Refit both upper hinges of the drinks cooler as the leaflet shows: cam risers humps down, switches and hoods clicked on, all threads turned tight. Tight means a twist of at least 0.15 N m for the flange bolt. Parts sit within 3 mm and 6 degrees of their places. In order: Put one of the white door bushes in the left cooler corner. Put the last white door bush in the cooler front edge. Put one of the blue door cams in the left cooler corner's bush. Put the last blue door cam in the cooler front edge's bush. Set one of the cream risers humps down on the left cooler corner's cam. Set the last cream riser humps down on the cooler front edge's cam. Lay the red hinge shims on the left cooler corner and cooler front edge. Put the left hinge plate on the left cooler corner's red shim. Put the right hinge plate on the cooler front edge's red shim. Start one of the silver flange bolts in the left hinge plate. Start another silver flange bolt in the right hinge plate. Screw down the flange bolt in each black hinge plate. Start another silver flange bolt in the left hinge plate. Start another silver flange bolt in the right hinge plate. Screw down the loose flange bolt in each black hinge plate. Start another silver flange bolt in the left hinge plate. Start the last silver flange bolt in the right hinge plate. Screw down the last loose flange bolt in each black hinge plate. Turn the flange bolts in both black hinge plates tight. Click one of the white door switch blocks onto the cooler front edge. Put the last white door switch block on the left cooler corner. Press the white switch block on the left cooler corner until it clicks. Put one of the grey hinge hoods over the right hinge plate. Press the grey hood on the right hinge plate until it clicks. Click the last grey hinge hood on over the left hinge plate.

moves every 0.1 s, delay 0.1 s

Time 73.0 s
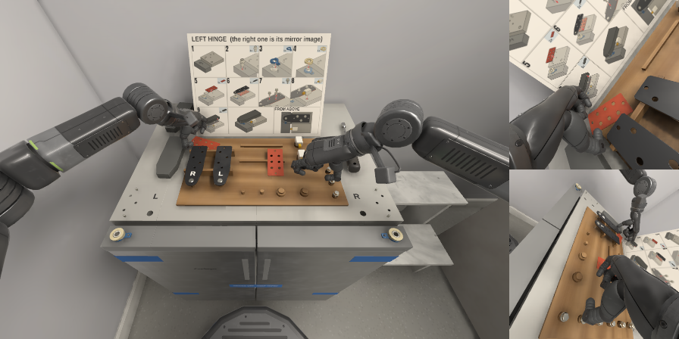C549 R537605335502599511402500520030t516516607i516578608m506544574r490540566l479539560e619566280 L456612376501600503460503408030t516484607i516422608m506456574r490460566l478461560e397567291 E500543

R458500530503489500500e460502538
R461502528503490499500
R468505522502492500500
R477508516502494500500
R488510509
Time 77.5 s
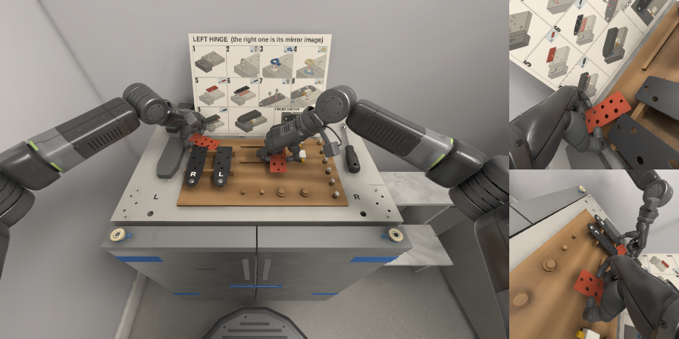C549 R522606349501599515400500502025t516519607i516574608m506544564r490541557l479540552e603568294 L456610376501600503460503409026t516481607i516426608m506455563r490459557l478459552e397566291 E500543

R547491477496500500500e536494474 L494471489500510500500r500498499l500499499
R552496475497499500500r500501499l500501499e537496469 L488479478500516500500
R552498474497499500500 L480488470500519499500
R551499473496499500500 L477496466500520499500
R550499474496500500500 L477498466500520500500
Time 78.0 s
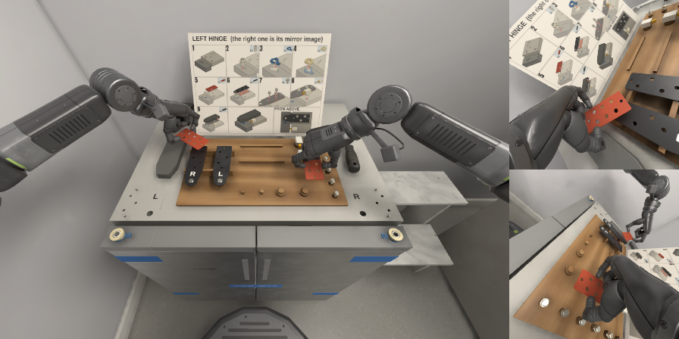C549 R546604336500600509400500501026t516519607i516574608m506545563r490542556l478542551e621566278 L449601366502600503438504422026t516481607i516426608m506455563r490457556l478458551e387564283 E500543

R552499475496500500500 L477499465500521500500
R552500475496499500500 L478499465499521500500
R551500475496499500500 L478499466499520500500e483497476
R550501475496499500500 L477499466499520500500
R548505476 L476499466500520500500
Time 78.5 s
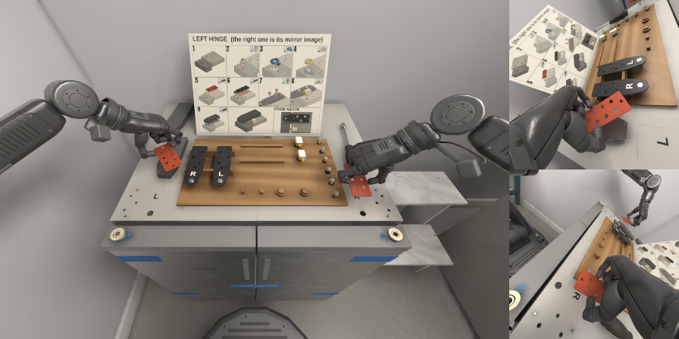C549 R572604324500600503400500501026t516519607i516574608m506545563r490542556l478542551e633563259 L438601349503600502414503448026t516481607i516426608m506455563r490457556l478458551e377563271 E500543

R540511480497500499500 L477501465500520500500
R528516486497500499500 L478501466500520500500
R515518492 L478504467499520500500
R506517497 L478509468499521500500
R501513499 L481515472499520500500
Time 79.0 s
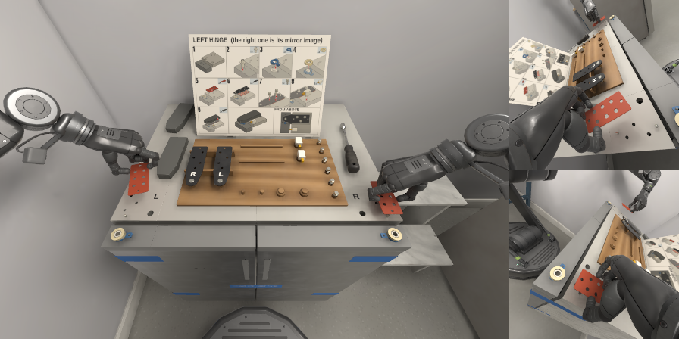C549 R585612318500600500400500500026t516519607i516574608m506545563r490542556l478542551e636562250 L427603332503600501402504481026t516481607i516426608m506455563r490457556l478458551e372563260 E500543

L487521480499518500500
L493523489500513500500
L497520495500507500500
L499513498
L500506499
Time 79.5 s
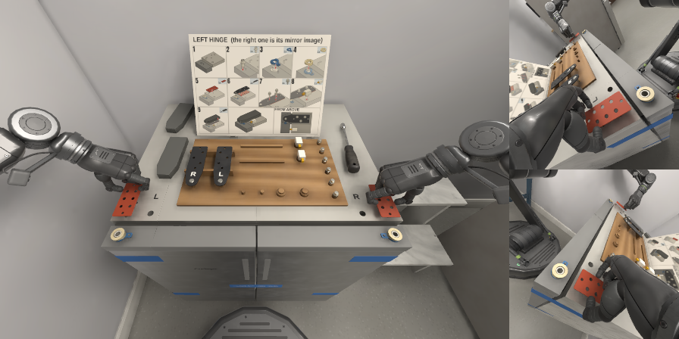C549 R585614318500600500400500500026t516519607i516574608m506545563r490542556l478542551e636562250 L423613327504600500400504500026t516481607i516426608m506455563r490457556l478458551e371565258 E500543

hold
hold
hold
R500500500499500501500 L500499500499501500500
R501501500498500501500 L499500501497501501500
R501502501497500501500 L499501502495501501500
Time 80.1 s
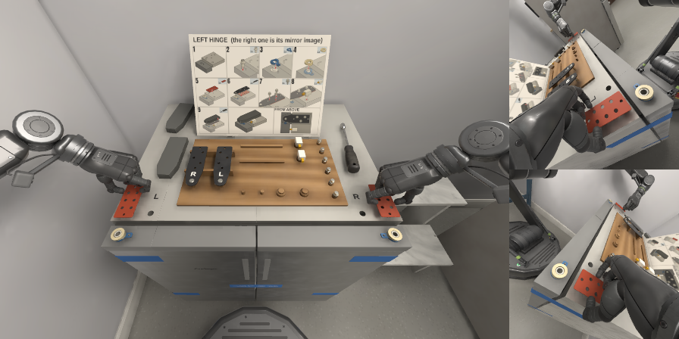C549 R585614318499600499400499500026t516519607i516574608m506545563r490542556l478542551e636563251 L423614327503600498400503501026t516481607i516426608m506455563r490457556l478458551e372566259 E500543

R501503501 L499503501
R500503500499500501500 L500503500497500500500
R500503499 L500503499
R500502499 L500502499
R500502499 L500502499
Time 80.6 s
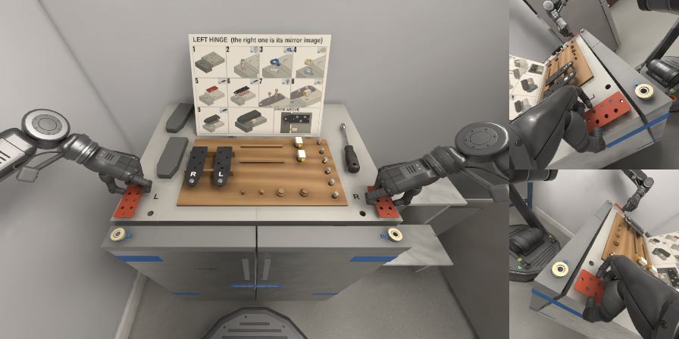C549 R585616318498600496400498500026t516519607i516574608m506545563r490542556l478542551e636564252 L423616327503600494400503501026t516481607i516426608m506455563r490457556l478458551e373567262 E500543

L500502499
R500500499
hold
hold
R500502499 L500501499501500500500
R501504499499499499500t500506499i501493498r500501500 L500503499t499494498i501507498e499497499
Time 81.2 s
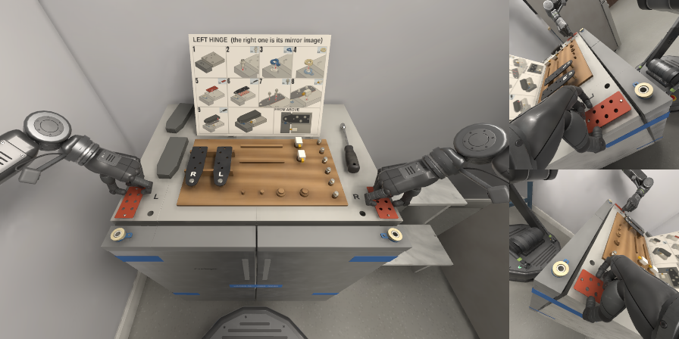C549 R585617318498600496400498500026t516519607i516574608m506545563r490542556l478542551e636564251 L423616327503600494400503501026t516481607i516426608m506455563r490457556l478458551e373567261 E500543

Rt500502499i500498499 L500503499t500498499i501502499
Rt500499500i500501500r500499500 Lt500501500i500499500
Rt500498500i500502500r500499500 Lt500502500
Ri500502500 Li499498500
Rt499497501i500503500 Lt499503501i499497500
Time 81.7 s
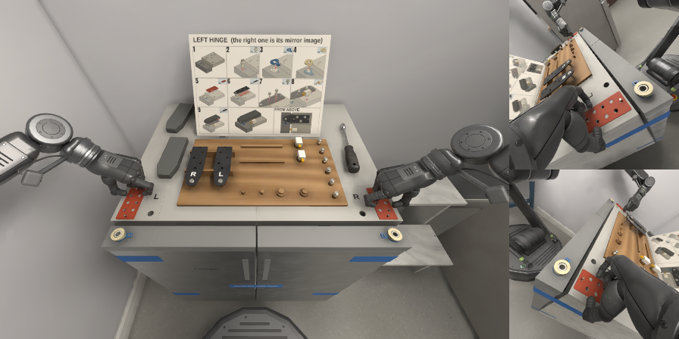C549 R585618318499600495400499500027t516518607i516575608m506545563r490542556l478542551e635564252 L423618327503600494400503501027t516482607i516425608m506455563r490457556l478458551e373567261 E500543

Rt499497502
Lt500502502
hold
Rt500498501 Lt500502501
R500500500t500497501 L499499499t500502501
R500494500 L499494499
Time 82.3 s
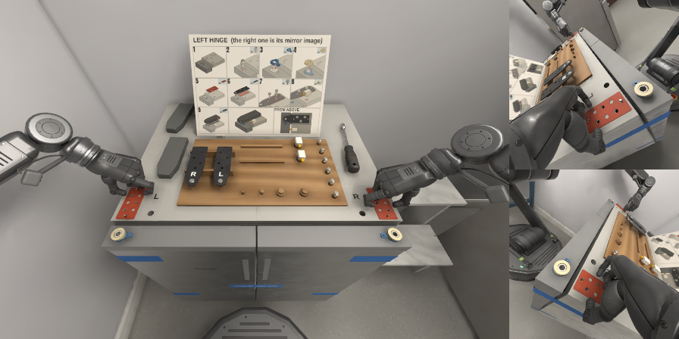C548 R585618318499600496400499499030t516516608i516578608m506545563r490542556l478542550e635564252 L423617327503600495400503501030t516484608i516422608m506455563r490457556l478458551e373567261 E500543

R500487499 L500488499t500502501
R500479499t500500499m500499502r500500502l500499501e502491498 L503478500t501500499i500499500m500501503r500501502l500501501
R500477499t500502499m500499506l500499503 L507473501501500500500t500499499m500500506r500503503l500500503
R500484499r500499506l501498506 L522474506m500500506r500502506l500501504
Rt500501499m500500506r500499504l500499504 L538480511501500500500t500499499m500500506r500501504l501502506
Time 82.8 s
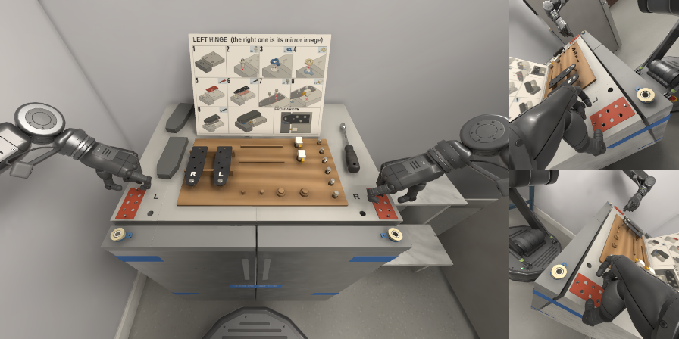C549 R585611318499600496400499499031t516514608i516578608m506544565r490542557l478541552e636561252 L424610327503600495400503501032t516485608i516422608m506456566r490459557l478459552e373565261 E500543

Rm500500506 L550488514501500501500m500501505
R501500500m500500505r500500502l500500502 L553493515502499501500m500501504r500500502l500501502e518502530
L552496515m500500503r500500502l500500502e520501530
Rm500500502r500500502 L552497514502500500500i500501500r500500502
Rm500500501r500500502l500500502 L552497514r500500502
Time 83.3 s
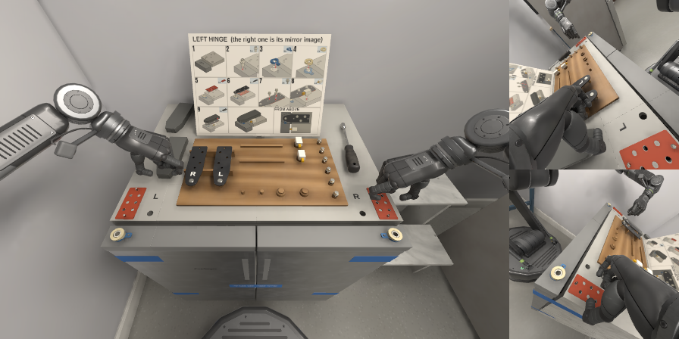C549 R585610318499600495400499499030t516516607i516578608m506544573r490541563l478540557e636561252 L446604334501600497400501500030t516484607i516421608m506457573r490460563l478461558e380566275 E500543

L551497514502500501500r500500502l501500501
Rr500500502 L549498513r500500502
Rr500500502l501499501 L545499512
L535500510501500500500e524500520
L527501508e518499514
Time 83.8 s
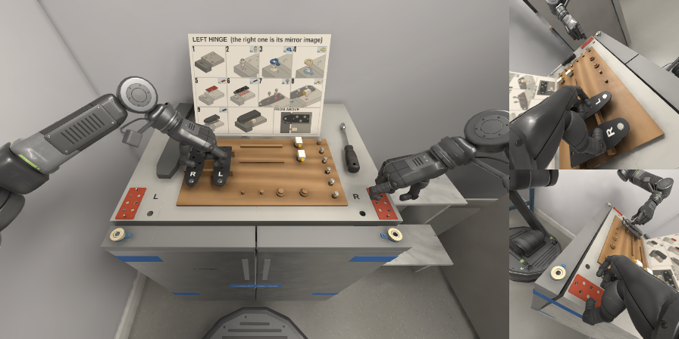C549 R585610318499600495400499499030t516516607i516578608m506544574r490541566l478539559e635561252 L473604342500600499400500501030t516484607i516422608m506456574r490460566l479461559e397567292 E500543

L517504504e511500508
L509506502
L503505500
hold
hold
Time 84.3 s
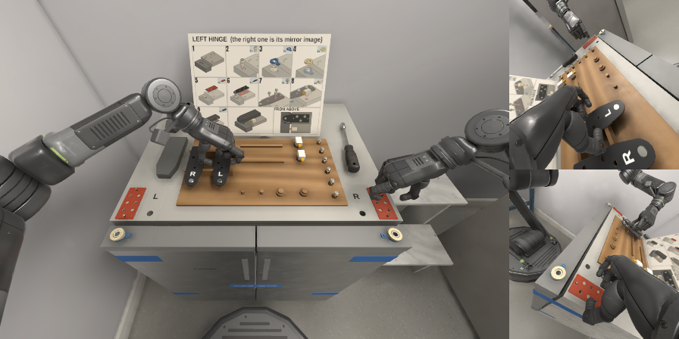C549 R585609318499600495400499499030t516516607i516578608m506544574r490541566l479539559e636561252 L480606344500600499400500501030t516484607i516422608m506456574r490460566l479461559e401568294 E500543

hold
hold
hold
L498499499
hold
L498499499
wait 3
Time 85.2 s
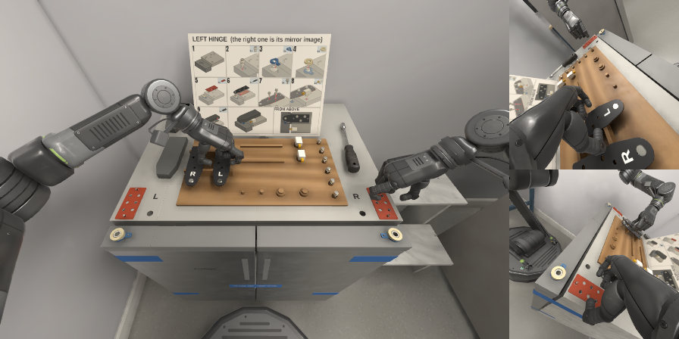C549 R585610318499600495400499499030t516516607i516578608m506544574r490541566l479539559e636561252 L480606344500600499400500501030t516484607i516422608m506456574r490460566l479461559e401568294 E500543

L499500500
L500503500501499500500
L500505500
L500505499
L499504499
L499504499
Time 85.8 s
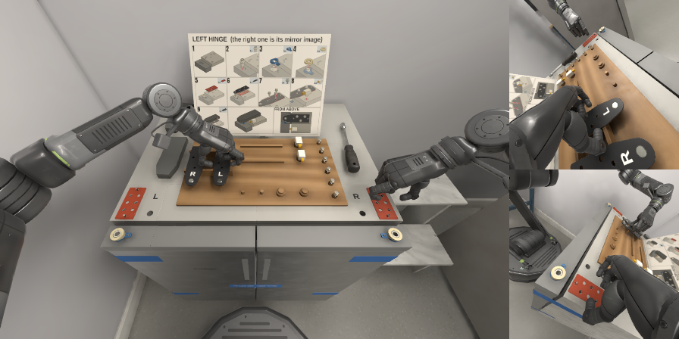C549 R585610318499600495400499499030t516516607i516578608m506544574r490541566l479539559e636561252 L480608344500600500400500500030t516484607i516422608m506456574r490460566l479461559e401569294 E500543

L499503499
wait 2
Lt500498500i500501500
Lt500495500i500504500
Li501505500
Lt500498500i500505500
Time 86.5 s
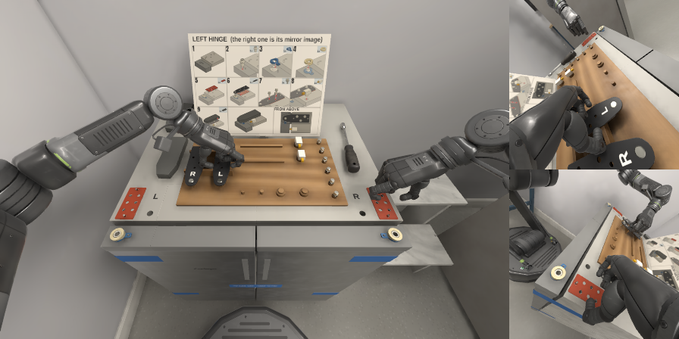C549 R585610318499600495400499499030t516516607i516578608m506544574r490541566l479539559e636561252 L480609344500600500400500500028t516482607i516423608m506456574r490460566l479461559e401569294 E500543

Lt500499499i500501499
Lt500496498i500504498m500500498r500500499l500500499
L499500499m500500497r500500497l500500498
Li501504499l500500497
Lt501495499i501505499m500500497r500500497
Li501506499m500500497r500500497l500500498
